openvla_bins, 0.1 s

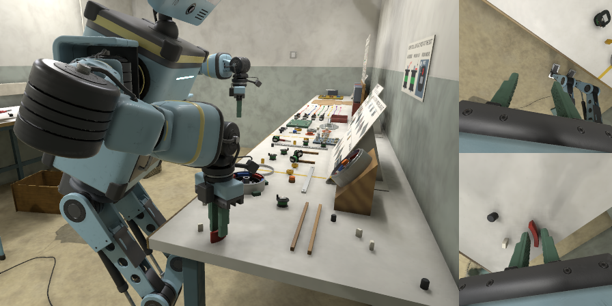R -24 168 685, 0 96 28, 66 22 -72, 20. L 43 -177 1375, -1 96 28, -3 28 -96, 58. Base. Camera 385, 0 -96 -28

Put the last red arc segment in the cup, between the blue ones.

128 128 128 128 128 128 0 128 128 128 128 128 128 134 128 128 128
